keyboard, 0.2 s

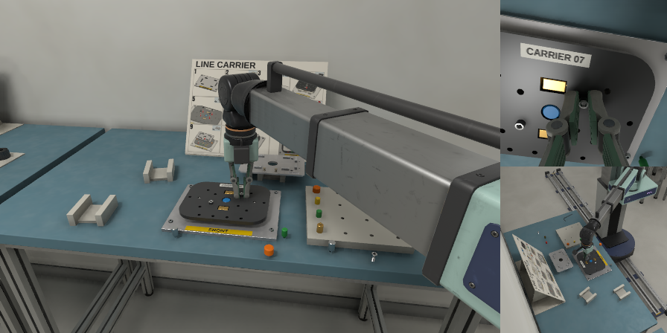R -21 387 626, 0 100 0, 100 0 6, 9. Base. Camera 1279, 0 46 89, 100 0 0

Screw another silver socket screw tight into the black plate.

> e24 x8
